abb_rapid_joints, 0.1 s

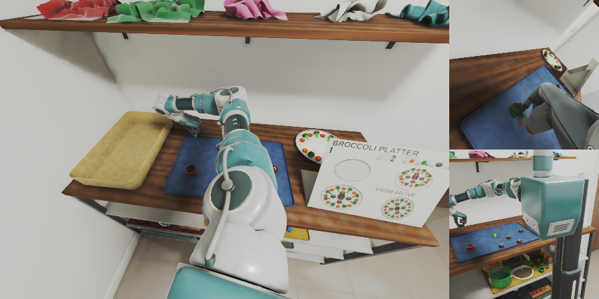R joints 63 77 -77 69 67 -106 143, 368 -624 103, 0 0 -100, -88 -47 0, 0, tips 15 35 124, 17 55 125, 7 44 64, -10 41 57, -22 41 52. Torso joints 781. Base. Head -76 48. Camera 72 -83 640, 16 -65 -75, -97 -24 0
MoveAbsJ [63.1,76.8,-77.1,69.0,67.1,-105.6,143.4], vmax, fine, tool0;
g_MoveTo 0.0;
Set_thumb [14.8,35.3,124.0];
Set_index [16.6,55.5,125.0];
Set_middle [6.5,44.3,64.0];
Set_ring [-9.8,40.5,57.0];
Set_little [-21.7,41.0,51.7];
Set_torso [780.8];
Set_base [0.0,0.0,0.0];
Set_head [-75.9,48.0];

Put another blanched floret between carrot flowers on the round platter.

MoveAbsJ [63.3,82.4,-77.1,75.8,62.7,-101.7,133.1], vmax, fine, tool0;
Set_thumb [16.6,46.0,120.8];
Set_index [18.0,46.2,121.7];
Set_middle [6.5,45.3,62.8];
Set_ring [-9.9,40.7,56.9];
Set_little [-21.4,41.1,51.3];
